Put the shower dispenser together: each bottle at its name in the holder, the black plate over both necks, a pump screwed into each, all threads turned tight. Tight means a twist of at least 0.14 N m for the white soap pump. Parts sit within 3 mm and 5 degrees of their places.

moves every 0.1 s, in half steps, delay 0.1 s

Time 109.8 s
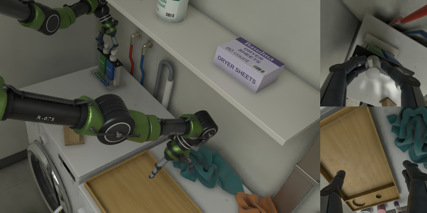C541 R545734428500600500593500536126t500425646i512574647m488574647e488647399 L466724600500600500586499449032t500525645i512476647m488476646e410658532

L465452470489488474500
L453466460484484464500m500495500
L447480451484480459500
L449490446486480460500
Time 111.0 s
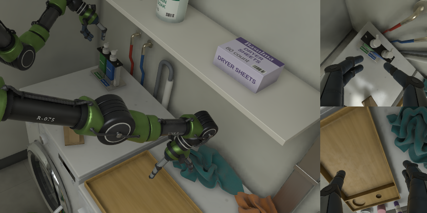C541 R545734428500600500593500536126t500425646i512574647m488574647e489647399 L455702588531593518593475473046t500531645i512469647m488469646e391684507

L497462512
L500480504504496498500
L500490500502498499500
hold
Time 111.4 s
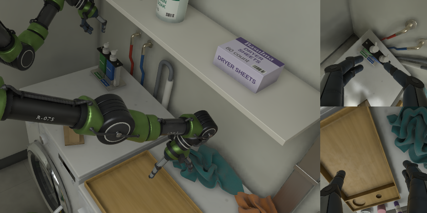C541 R545734428500600500593500536126t500425646i512574647m488574647e489647399 L454695590532592524594473478046t500531645i512469647m488469646e391684507

hold
hold
hold
hold
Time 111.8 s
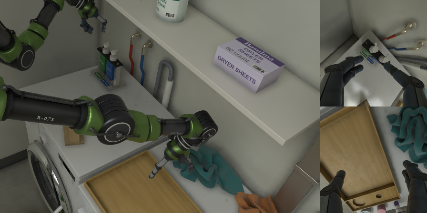C541 R545734428500600500593500536126t500425646i512574647m488574647e488647399 L454695590532591525594473478046t500531645i512469647m488469646e391685507

hold
hold
hold
hold
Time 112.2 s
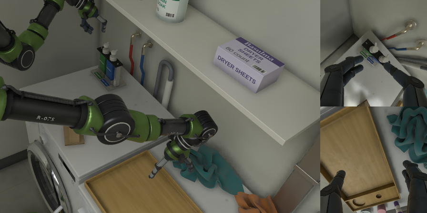C541 R545734428500600500593500536126t500425646i512574647m488574647e488647399 L454695590532591525594473478046t500531645i512469647m488469646e391685507

done
